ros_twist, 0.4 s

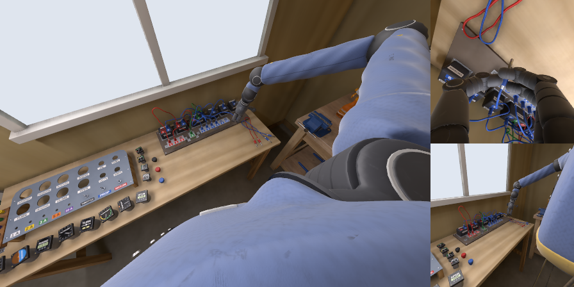R 715 -460 113, 26 5 -96, -69 71 -15, 0, tips 0 -10 158, 15 2 158, -15 18 161. Base. Head -24 57. Camera 120 -38 870, 50 -22 -84, -40 -92 0

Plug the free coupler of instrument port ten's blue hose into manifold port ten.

twist: {linear: {x: 0.136, y: 0.091, z: 0.043}, angular: {x: 0.35, y: -0.75, z: -0.12}}
gripper: {position: 0.000}
thumb: {thumb_x: 0.000, thumb_y: 0.000, thumb_z: 0.000}
index: {index_x: 0.000, index_y: 0.000, index_z: 0.000}
middle: {middle_x: 0.000, middle_y: 0.000, middle_z: 0.000}
cmd_vel: {linear: {x: 0.000, y: 0.000}, angular: {z: 0.000}}
head: {pan: 0.00, tilt: 0.00}
